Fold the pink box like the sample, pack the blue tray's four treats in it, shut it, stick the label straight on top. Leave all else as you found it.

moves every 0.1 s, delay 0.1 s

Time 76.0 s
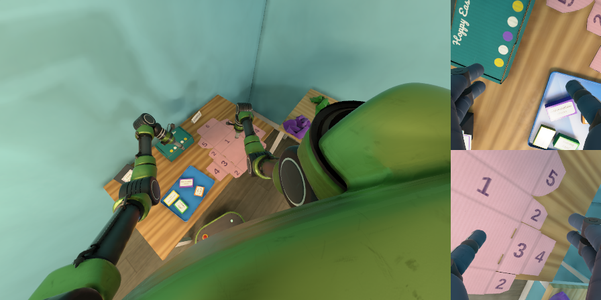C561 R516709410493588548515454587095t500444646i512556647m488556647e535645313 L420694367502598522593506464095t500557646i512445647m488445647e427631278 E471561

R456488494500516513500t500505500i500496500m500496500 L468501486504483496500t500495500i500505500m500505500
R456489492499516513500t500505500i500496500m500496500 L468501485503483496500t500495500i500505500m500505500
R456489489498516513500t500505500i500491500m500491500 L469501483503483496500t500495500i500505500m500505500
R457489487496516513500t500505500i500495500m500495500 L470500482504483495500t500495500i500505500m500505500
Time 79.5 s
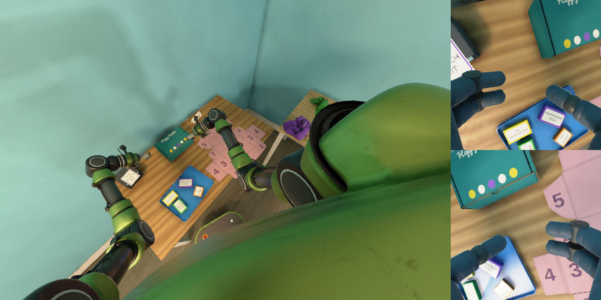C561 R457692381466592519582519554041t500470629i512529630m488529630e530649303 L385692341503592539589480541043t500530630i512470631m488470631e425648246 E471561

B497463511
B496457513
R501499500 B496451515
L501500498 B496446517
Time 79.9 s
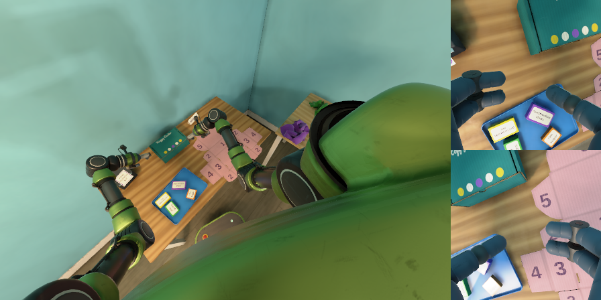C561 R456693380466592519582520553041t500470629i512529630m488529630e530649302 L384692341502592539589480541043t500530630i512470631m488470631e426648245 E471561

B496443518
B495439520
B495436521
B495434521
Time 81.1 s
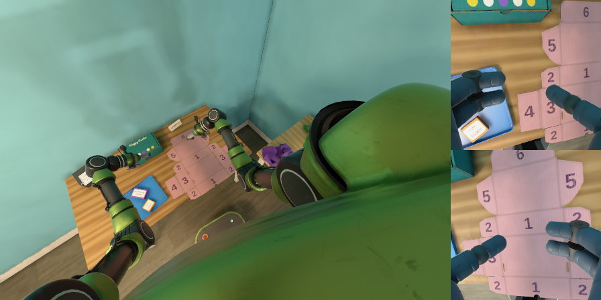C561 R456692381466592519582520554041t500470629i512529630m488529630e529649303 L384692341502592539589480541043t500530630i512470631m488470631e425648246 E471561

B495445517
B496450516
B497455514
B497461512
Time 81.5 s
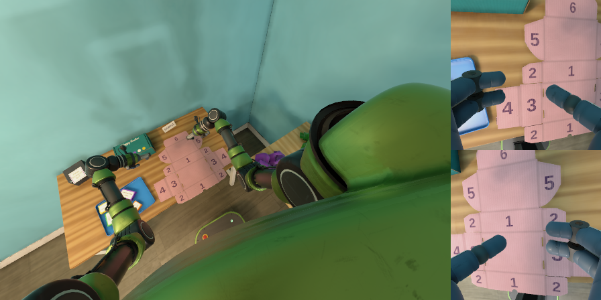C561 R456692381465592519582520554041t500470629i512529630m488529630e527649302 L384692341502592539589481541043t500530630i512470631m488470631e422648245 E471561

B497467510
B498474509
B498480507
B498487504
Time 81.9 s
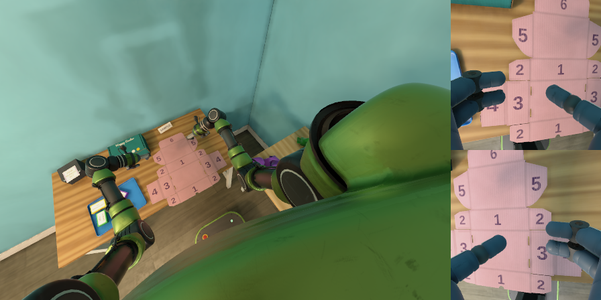C561 R455692381465592519582520554041t500470629i512529630m488529630e527649302 L383692341502592539589481541043t500530630i512470631m488470631e422648245 E471561

B499494501
hold
hold
hold
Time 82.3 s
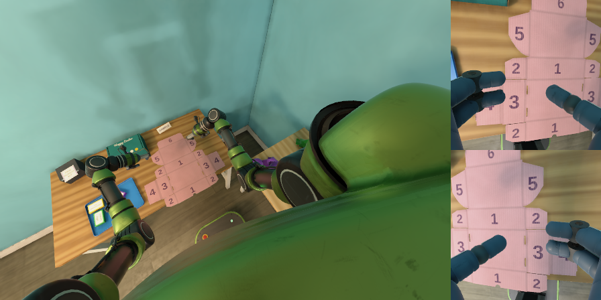C561 R456692381466592519582520554041t500470629i512529630m488529630e527649302 L384692341502592539589480541043t500530630i512470631m488470631e422648245 E471561

hold
hold
E501500
E514500
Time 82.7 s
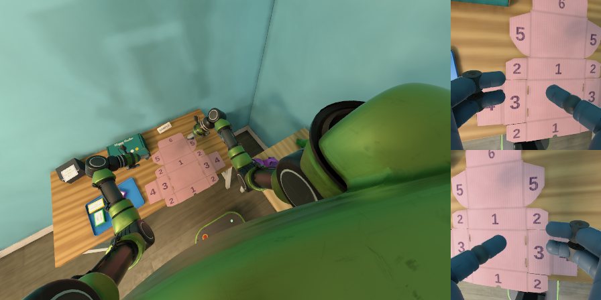C561 R456692381466592519582520553041t500470629i512529630m488529630e528649302 L384692341502592539589480541043t500530630i512470631m488470631e423648245 E471561

E541500
E573500
E594500
E595500
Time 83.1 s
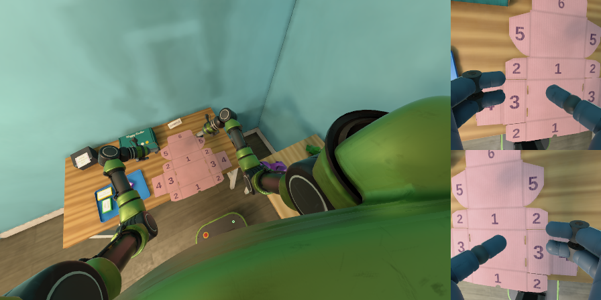C561 R485692387470592525591520537041t500470629i512529630m488529630e540649295 L407692361510592538595480523043t500530630i512470631m488470631e426648260 E482561

E574500
hold
hold
hold
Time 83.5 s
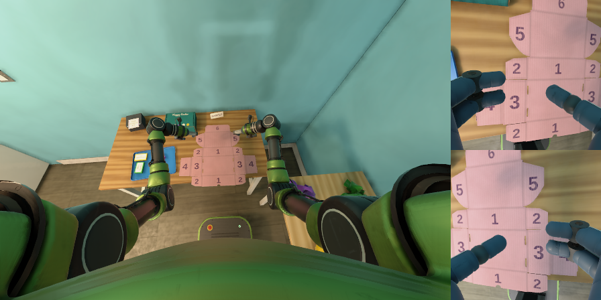C561 R531692384479592533598520508041t500470629i512529630m488529630e556649280 L448692383521592533598480494043t500530630i512470631m488470631e437648280 E499561

hold
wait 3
R500500499 L500500499
R500505499e500505502 L500505499e500505502
R500512499e500512502 L500512499e500512502
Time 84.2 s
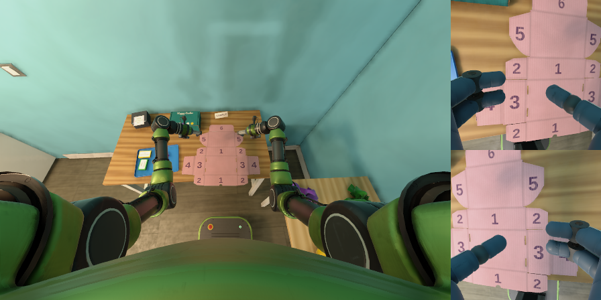C561 R533693384479592533598520507041t500470629i512529630m488529630e557649280 L450693383521592533598480493043t500530630i512470631m488470631e437648281 E500561

R500520499e500520502 L500520499e500520502
R500527499e500525502 L500527499e500525502
R500533499e500527502 L500533499e500527502
R500532499e500528502 L500532499e500528501
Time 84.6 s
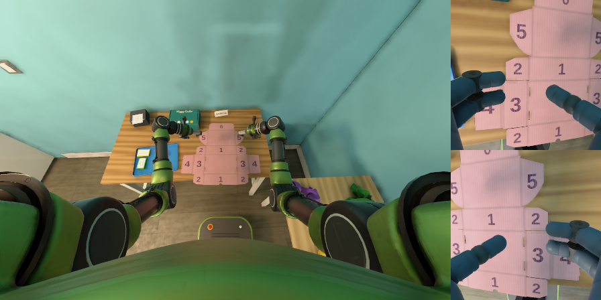C561 R533693384479592533598520507041t500470629i512529630m488529630e557649280 L450693383521592533598480493043t500530630i512470631m488470631e437648281 E500561

R500530499e500528502 L500530499e500528502
R500528499e500528502 L500528499e500528502
R501527499e500528502 L501527499e500528502
R501527499e500528502 L501527499e500528502
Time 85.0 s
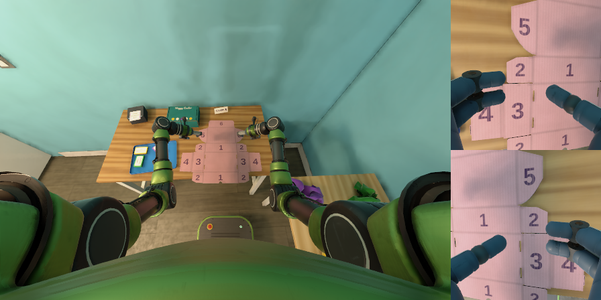C561 R533694384479592533598520507041t500470629i512529630m488529630e557648280 L450694384521592533598480493043t500530630i512470631m488470631e437647281 E500561

R501528499e500528502 L501528499e500528502
R500528499e500528502 L500528499e500528502
R500528499e500528502 L500527499e500528502
R500527499e500528502 L500527499e500528501
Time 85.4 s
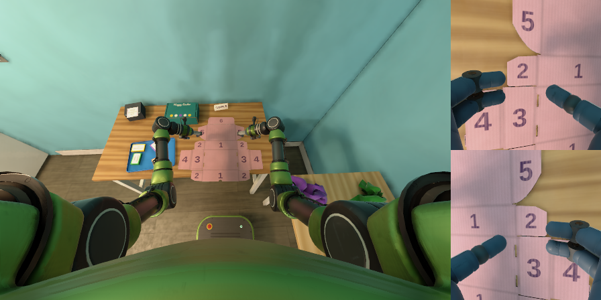C561 R533694384479592533598520507041t500470629i512529630m488529630e557649280 L450694384521592533598480493043t500530630i512470631m488470631e437648281 E500561

R500526499e500528502 L500526499e500528501
R500523499e500528502 L500523499e500528502
R500516499e500523502 L500516499e500523502
hold
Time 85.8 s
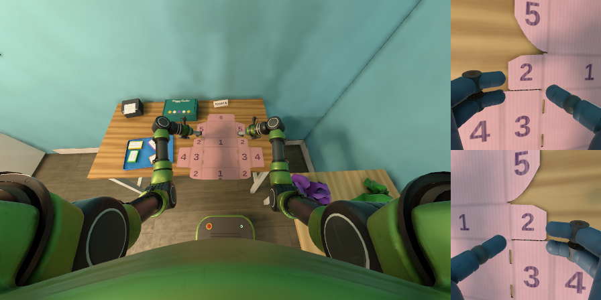C561 R533693384479592533598520507041t500470629i512529630m488529630e557649280 L450693383521592533598480493043t500530630i512470631m488470631e437648281 E500561

L500503499
hold
hold
R501513499 L501512498
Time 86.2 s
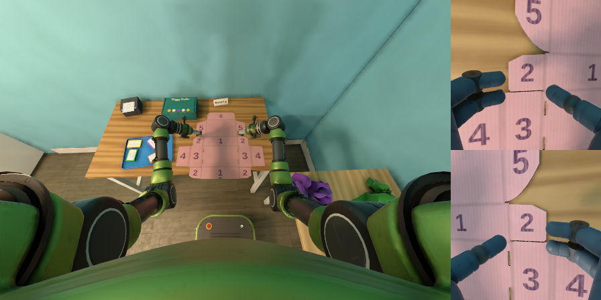C561 R533692384479592533598520507041t500470629i512529630m488529630e557649280 L450692384521592533598480493043t500530630i512470631m488470631e437648281 E500561

R502525499 L502524498
R502534499500499500500 L503533498500499500500
R502534499 L503535498
R502529499 L502529498
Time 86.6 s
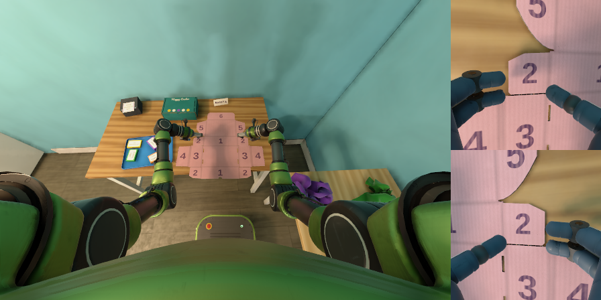C561 R533701384479592533598520508041t500470629i512529630m488529630e557649280 L451701383521592533598480493043t500530630i512470631m488470631e438648281 E500561

R501522498 L501523498
R500517498 L501517497
R500514498 L500514498
R500510498 L500510498
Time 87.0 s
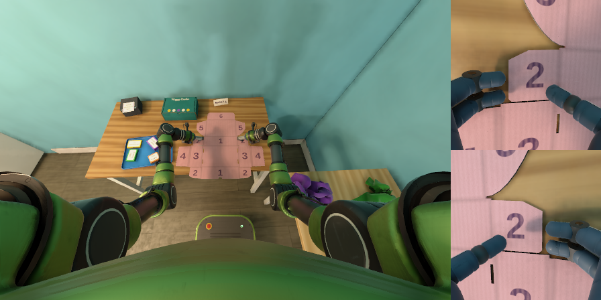C561 R533707384479592533598520508041t500470629i512529630m488529630e557648280 L451708383521592533598480494043t500530630i512470631m488470631e438648281 E500561

hold
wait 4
R500502499 L500501499
R500503499m500501501 L500503499
hold
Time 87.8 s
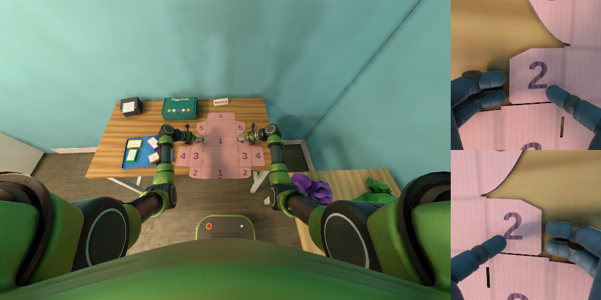C561 R533709384479592533598519508041t500470629i512529630m488528630e557648281 L451709383521592533598481493043t500530630i512470631m488471630e438648281 E500561

hold
hold
R500501495m500502502 L502500494
R502499491 L504499490m500499502
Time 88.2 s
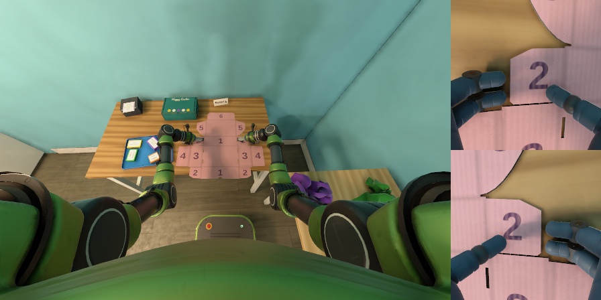C561 R534709384480592533598519508041t500470629i512529630m488528630e557648281 L451709383520592533598481493042t500530630i512470631m488472630e438648282 E500561

R511499490 L512499490
R521499493m500503502 L522499493
R528500497m500503502 L528499497m500499502
R530500499 L530500499m500499501
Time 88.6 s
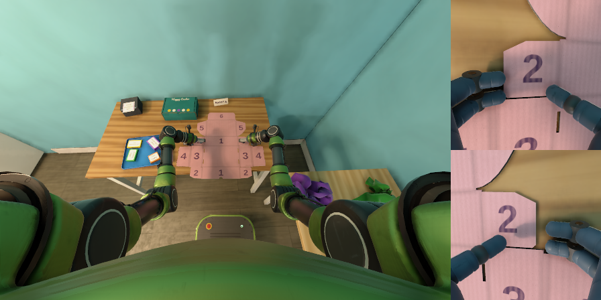C561 R538709381479592533598519508041t500470629i512529630m488529631e558649279 L456709381520592533598481494043t500530630i512470631m488471631e440649279 E500561

R522500500 L523500499
hold
hold
Rm500503501
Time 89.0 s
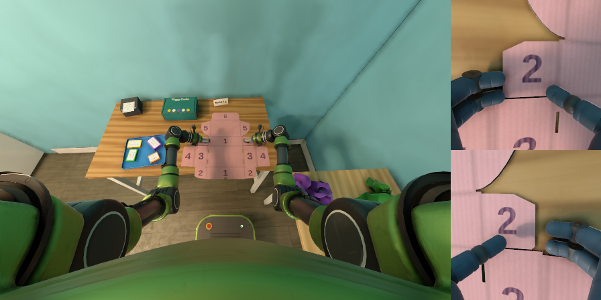C561 R543709381479592533598520508041t500470629i512529630m488528631e560649279 L461709381520592533598481494043t500530630i512470631m488470631e441650278 E500561

Lm500501501
Rm500504501 Lm500501500
R500499499t500497500i500502500m500506501 L502497498
R498490501499500499500 L503483493500499499500m500501500
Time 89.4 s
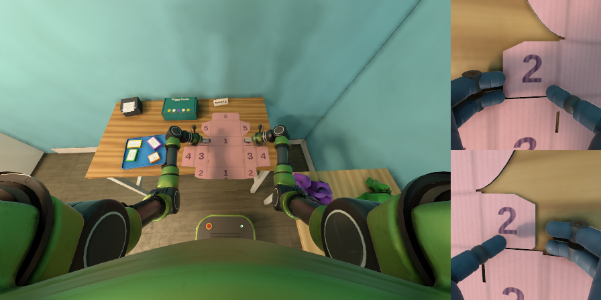C561 R544709381479592533598519508042t500470629i512529630m488530631e560649279 L461709381520592533598481494043t500530630i512470631m488470631e441650278 E500561

R496481503498499498500t500496502i500504502m500508503 L506468486499497497500t500501500i500499500m500499500
R494480505496499497500t500497502 L512467470496494494500
R492484504495499497500t500496505i500505505m500502504 L517476454494491492500t500502500i500498500
R490491503495499497500t500496505i500504505 L522486442492489490500
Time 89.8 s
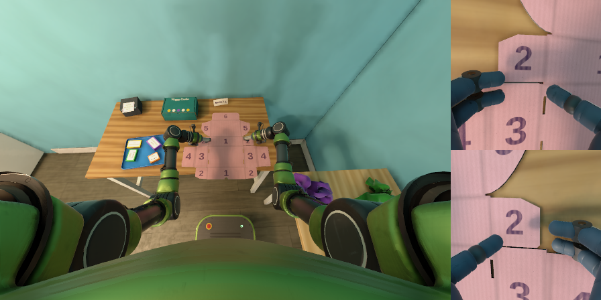C561 R542704382481594530598517508053t500465632i512533633m488537634e559648281 L464700373523592531597476500045t500531630i512470631m488470631e442652269 E500561

R490495502495499496500t500496505i500504505m500501504 L523491437492489489500t500502500i500498500m500498500
R490497502495499496500t500496505i500504505m500502505 L524493436491488488500
R491499502494499496500t500496505i500504505m500503505 L524493435491488488500t500502501i500498501m500498501
R490499502494499496500t500496506i500504506m500504506 L525493435491488488500
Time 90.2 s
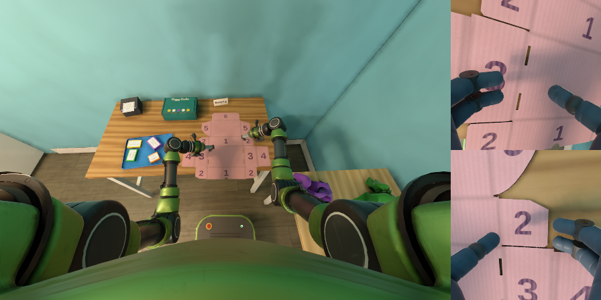C561 R539703383485596524599514508062t500460638i512539640m488539640e558646285 L472698353530592526593465515048t500533630i512468631m488468631e444655250 E500561

R491499502494500496500t500497505i500503505m500503505 L525494435491488488500t500502502i500498502m500498502
R490499502495500496500t500496505i500504505m500504505 L524494435491488488500i500499502
R490499502495499496500t500496504 L524496436492488488500t500501502i500499502m500499502
R491498502495499496500t500495502i500504502m500504502 L526504439494485489500
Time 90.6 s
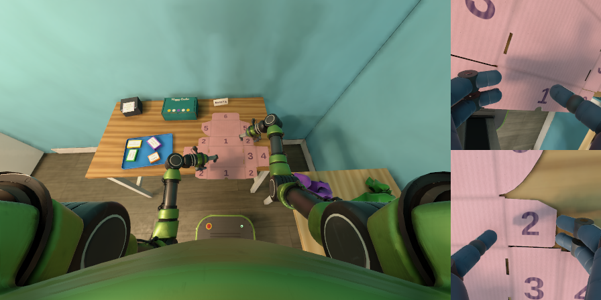C561 R536703384489598518599510508072t500455644i512544646m488544646e556644289 L480696333539590522584456531052t500535632i512466633m488466633e444653229 E500561

R490499502494499496500t500497501 L527516445496483491500
R490499502494499496500t500496501i500504501m500505501 L525528455498483493500
R490499502494499496500t500497500 L519536467500484496500
R490499502495499496500t500495500i500505500m500505500 L512539484
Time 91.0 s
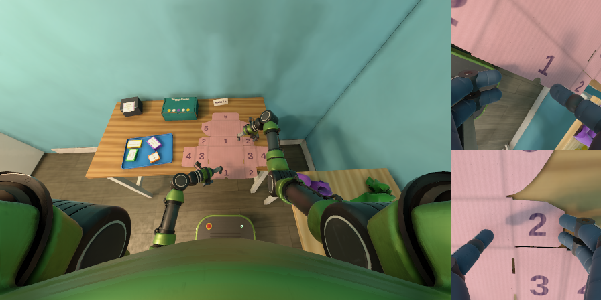C561 R533703385493599511599506508081t500450646i512548647m488549647e555642294 L488703318542587526573451546053t500535633i512466634m488466634e438648211 E500561

R490499502495499496500t500496500i500504500m500504500 L505536499501494499500
R491500502495499496500t500494500i500506500m500505500 L501526511
R491501502494499496500t500496500i500504500 L500514518
R491504502494500496500t500495500i500505500m500505500 L500506521
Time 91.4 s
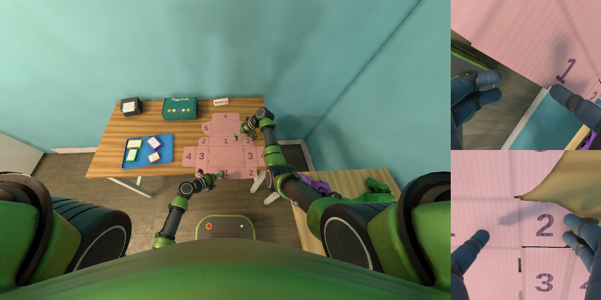C561 R530703386498600505600502509092t500445646i512554647m488554647e553639298 L490712320541586529570450550053t500535633i512466634m488466634e437649213 E500561

R492507502495500497500 L500502521
R494512501 L500500515
R496514500498500498500
R498512499 L500499503
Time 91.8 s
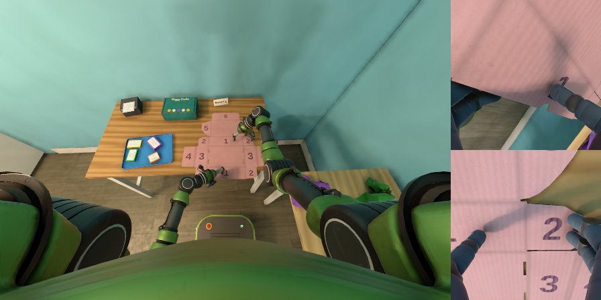C561 R528706386501600501600499509098t500442646i512557647m488557647e551636302 L490713325541586529570450550053t500535633i512466634m488466634e439650218 E500561

hold
R500505498500500500500
hold
hold
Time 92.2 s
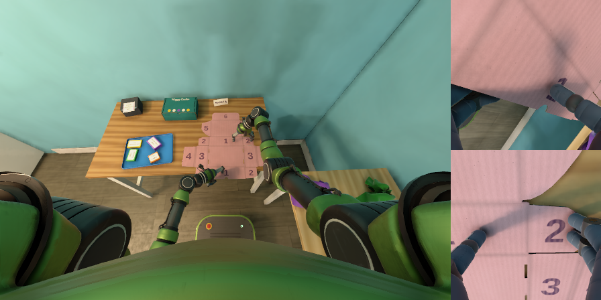C561 R528707387501600500600499509098t500442646i512557647m488558647e551636304 L490713326541586529570449550053t500535633i512466634m488466634e439651219 E500561

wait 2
Rt500499500
Rm500499500 L500495500
L499486501
L498478501
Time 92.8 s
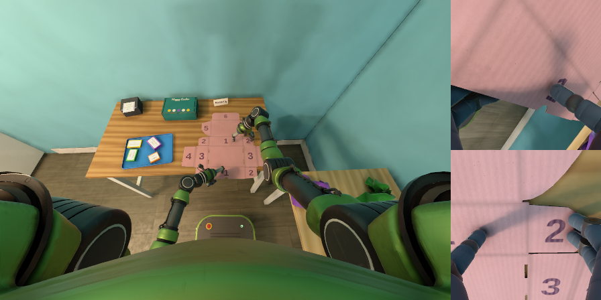C561 R528707387501600500600499509098t500442645i512557647m488558647e551636304 L490712326541586529571450550053t500535633i512466634m488466634e439651219 E500561

L499472501499499500500
Rm500499500 L499466502
Rt500498500 L500458505
L500451509
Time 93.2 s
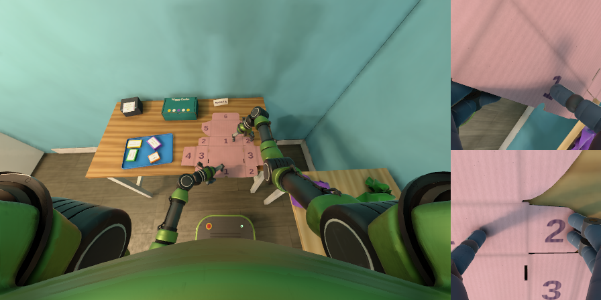C561 R528707387501600500600499509098t500442645i512557647m488558646e551636304 L489703326541587529570450551053t500535633i512466634m488466634e439650218 E500561

L500447513
Ri500500499 L500446518
L499446522
L499448527
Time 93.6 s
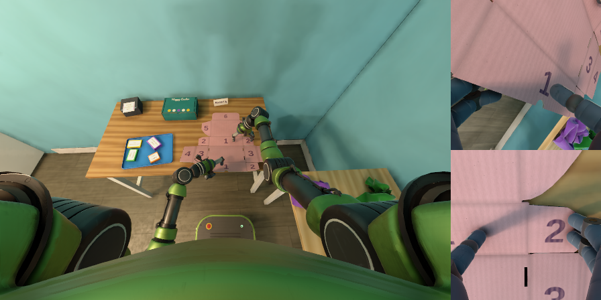C561 R528707387501600500600499509098t500442645i512557646m488557646e551636304 L489687331541587529570450551053t500535633i512464634m488466634e440652222 E500561

R500505498 L499450532
Ri500500501 L499453536i500502499
L499456540
L499460543i500503499
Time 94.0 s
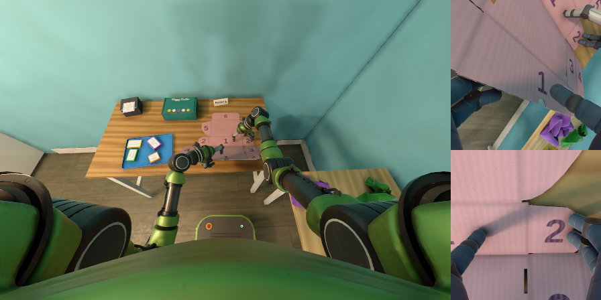C561 R528707387501600500600499509099t500442645i512557646m488557646e551636304 L489672341541587529570450551053t500535633i512464634m488466634e443654235 E500561

L499464546
Rm500499501 L499469549
L499473552
L500483534i500503499
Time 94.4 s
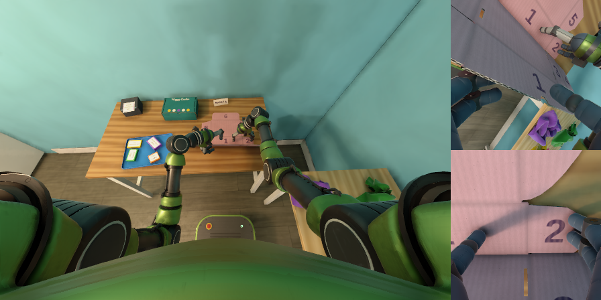C561 R528707387501600500600499509099t500442645i512557647m488557646e551636303 L489661356541587529570450551053t500535633i512465634m488466634e445655254 E500561

L500498500
L501514468
L501525450
L501533445
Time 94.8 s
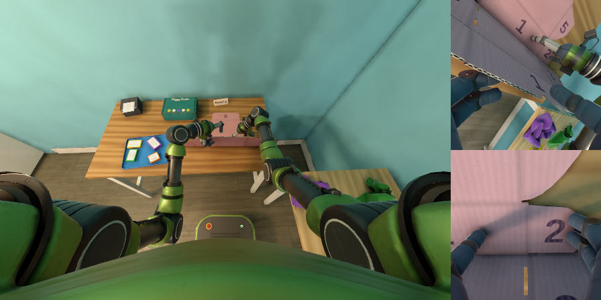C561 R528707387501600500600499509099t500442645i512557647m488557647e551636303 L489660356541587529570450551052t500535633i512466633m488466634e444655249 E500561

L501540446
R500497497 L501545451i500501500
R500482495 L500548457
R498469489504500500500 L500550463i500500501
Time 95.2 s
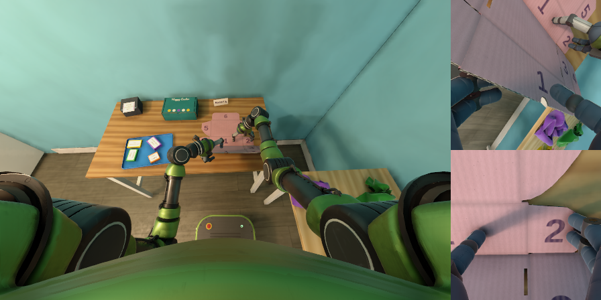C561 R528706386501600500600499509099t500441646i512557647m488557647e551636303 L489673340541587529570450551052t500535633i512467633m488466634e442653229 E500561

R494462480511501499500t500501500m500501500 L500552467
R490466469516503499500 L500554470i500499500
R487472461520504499500 L499555474i500499500
R485478458522505499500 L494547472
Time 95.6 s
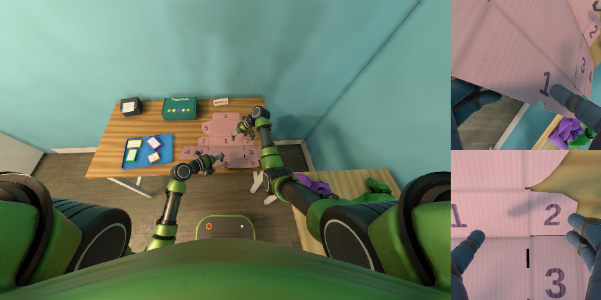C561 R526696381502599511600497507099t500441645i512557647m488557647e551646286 L489690329541587529570450551052t500535633i512467634m488466634e439651218 E500561

R484481457524505499500 L485530466500500501500
R484483458524504499500 L475505467500501502500t500501501i500499501m500499501
R485485458524504499500 L466479477498503503500
R484489460524504498500 L462462495497504504500t500501502i500498502m500499502
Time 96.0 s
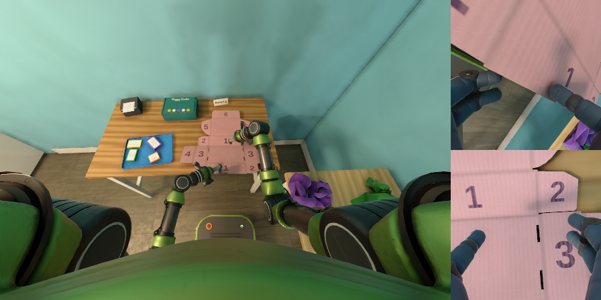C561 R521690368504593536600495501099t500441645i512557647m488557647e552654262 L484698320540587529571451550053t500536633i512466634m488465634e442647209 E500561

R484495464524504498500 L460457511497504504500m500499501
R483502468524504497500 L463463529t500501501m500499501
R483507470524504497500 L468476545499501501500t500501501
R483510471524504497500 L474487558501499500500t500501501i500499501m500499501
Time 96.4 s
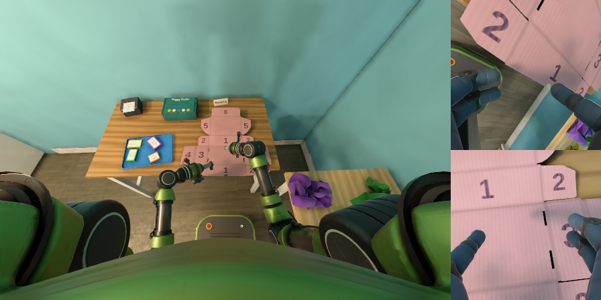C561 R516689358509581558600492495099t500441645i512557647m488557647e556655242 L472686324539589525574454549056t500537635i512464636m488464636e448651219 E500561

R483512472525504497500 L478493565502498499500
R483514472524504496500 L479496567503498498500t500501501i500499501m500499501
R484517473524504496500 L480496568503498498500i500500501
R484520476520502498500 L480497568503498498500t500501501i500500501m500499501
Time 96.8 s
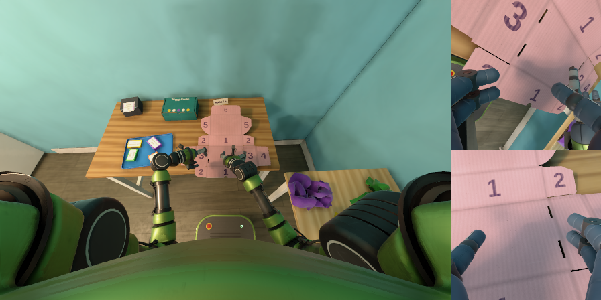C561 R511693350516563576599490487099t500441645i512557647m488557647e565653231 L465684344540588527573452549058t500538636i512463637m488463637e446655239 E500561

R487525481515500499500 L480497568503498498500i500500501
R491527486509499500500 L480497568503498498500t500501501i500499501m500499501
R496527491 L480497568503498498500t500500501m500500501
R498525494 L482498568504498498500t500501502i500499502m500500502
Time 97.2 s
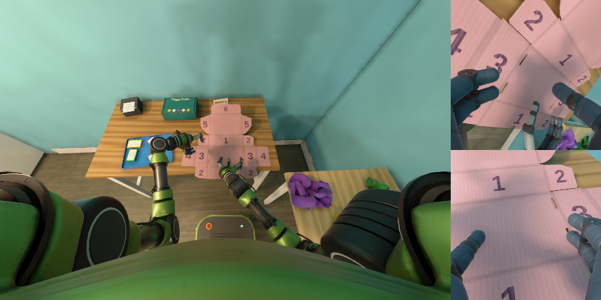C561 R507700345518550585598491484099t500441645i512557647m488557647e569653230 L459683366541586530571449549060t500539637i512462638m488462638e441654260 E500561

R500522496 L485500567504498498500
R500516497 L493508565504497498500t500501503i500499503m500499503
R500510498 L504517562504497498500t500501502i500499502
L513527559505497498500t500502503i500498503m500498503
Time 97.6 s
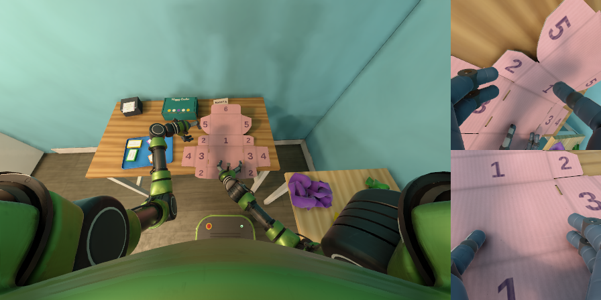C561 R507706344518549585598491485098t500442646i512557647m488557647e568653230 L455684388543584534568445549063t500540639i512461640m488461640e438649278 E500561

L519533556505497498500
L518536547504497498500t500501501i500499501
Rt500498500 L514537531503498499500
L508531516
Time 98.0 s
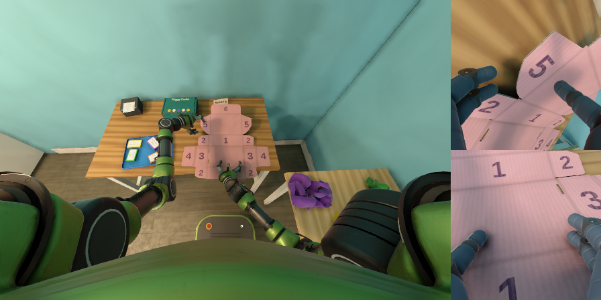C561 R507706344517548586599492485097t500443646i512557647m488558647e568653231 L460694406544581539565441548066t500542641i512459643m488459643e437643293 E500561

Rm500499500 L504520506
Rt500497500 L502509501
hold
hold
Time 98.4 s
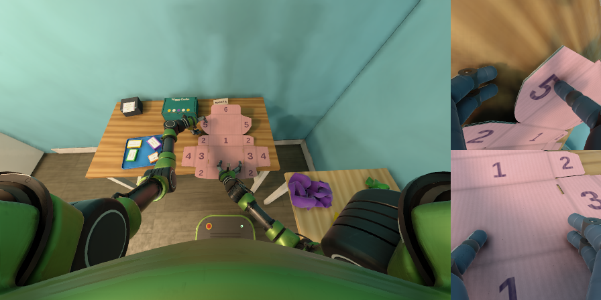C561 R507706344517548586599492485097t500443646i512557647m488558647e568653231 L461701408544580540565441547066t500542641i512459643m488459643e437641296 E500561

Rt500496499m500499499
L500500500
Rm500498500
Rt500496499m500498500
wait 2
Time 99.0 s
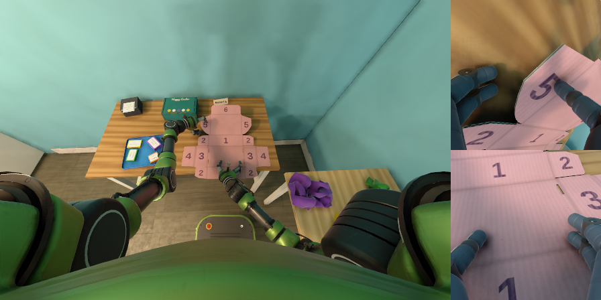C561 R507706344517548586599492485098t500442645i512557647m488557646e568653231 L461701408544580540565441548066t500542641i512459643m488459643e437641296 E500561

Rt500496500
Rm500498501 L500499500
Rt500495500 L500499501
Rt500495499
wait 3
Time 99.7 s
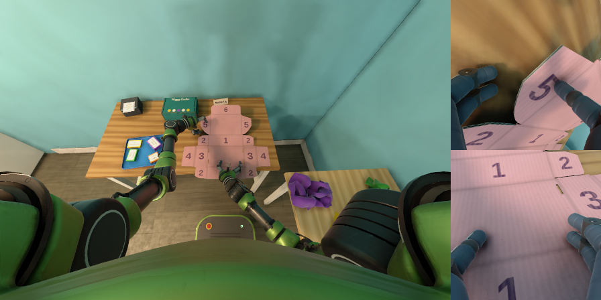C561 R507706344517548586598492484098t500442646i512557647m488557646e568653231 L462701409544580540565441548066t500542641i512459643m488459643e437641296 E500561

L505497503
Rt500495499m500499501 L511495506
L515494509
L517494509
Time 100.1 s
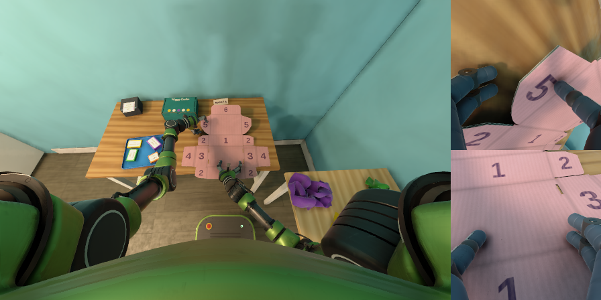C561 R507706344518548586598492484098t500442645i512557647m488557647e568653231 L463700410544580540565441548066t500542641i512459643m488459643e438640298 E500561

L518494510
L518492509501501500500t500501501i500499501m500499501
L516487505506505498500
L513484498512509495500t500502502i500498502m500498502
